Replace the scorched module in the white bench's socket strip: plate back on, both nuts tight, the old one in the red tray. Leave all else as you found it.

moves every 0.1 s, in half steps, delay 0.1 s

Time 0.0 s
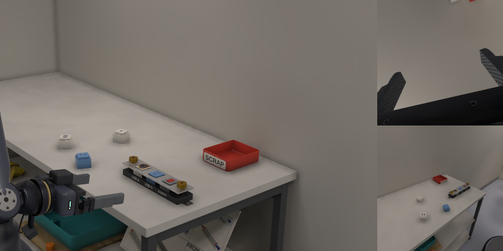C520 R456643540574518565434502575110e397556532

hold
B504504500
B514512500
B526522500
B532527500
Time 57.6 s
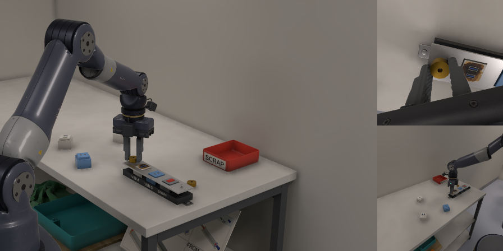C520 R462684677501600500597499477025e429584612

R501498498502390501500
R501498498502390501500
R501498498500388500500
R501498498500390500500
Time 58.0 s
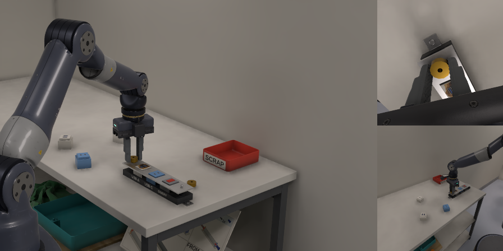C520 R462684677501600501583499556025e429583612

R501498498500388500500
R501498498500388500500
R501498498500388500500
R501498498500392500500
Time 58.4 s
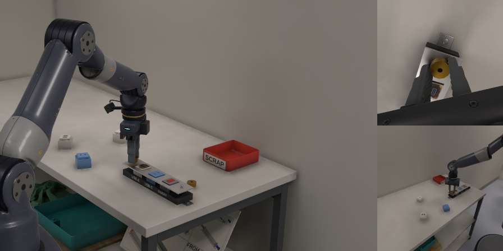C520 R462684677501600501514499599025e429583612

R501498498500390500500
R501498498500390500500
R501498498500396500500
R501498498500434500500
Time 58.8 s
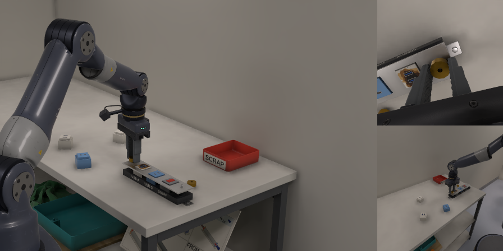C520 R462684677501600501445499583025e429583612

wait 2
R501498498500500500500
hold
R501498498500508500510
R501498498500548500508
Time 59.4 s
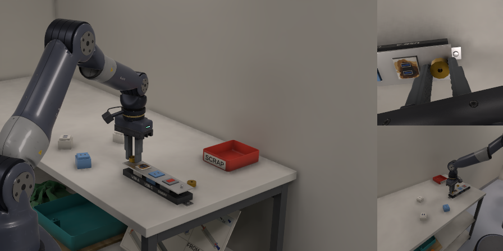C520 R462684677501600501423500564025e429584612

R499500497500588500500
R499500497500606500500
R499498497500612500500
R499498497500610500500
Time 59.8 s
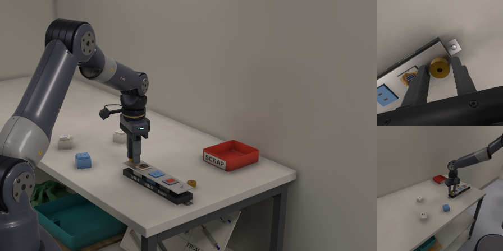C520 R462684677501600501468499595033e429584612

R499498497500610500500
R499498497500608500500
R499498497500610500500
R499498497500608500500
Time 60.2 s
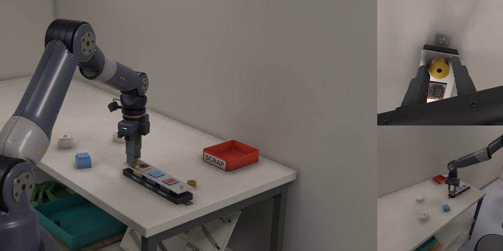C520 R462684677501600501539499592033e429584612

R499498497500608500500
R499498497500610500500
R499498497500610500500
R501498498500612500500
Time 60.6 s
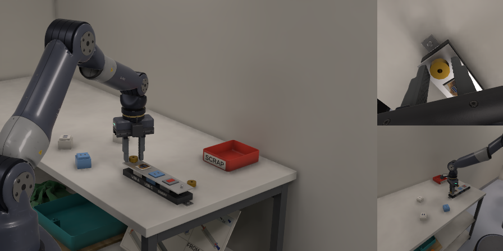C520 R462684677501600501597499524033e429584612

R501498498500610500500
R500498496500608500500
R499498497500608500500
R499498497500610500500
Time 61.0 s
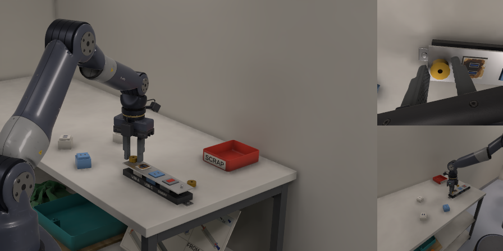C520 R462684677501600501583500444033e429584612

R499498497500610500500
R499498497500610500500
R499498497500612500500
R499498497500610500500
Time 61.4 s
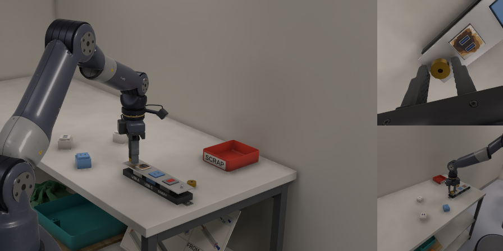C520 R462684677500600500514500401033e429584612

R501498498500612500500
R501498498500608500500
R499498497500608500500
R499498497500610500500
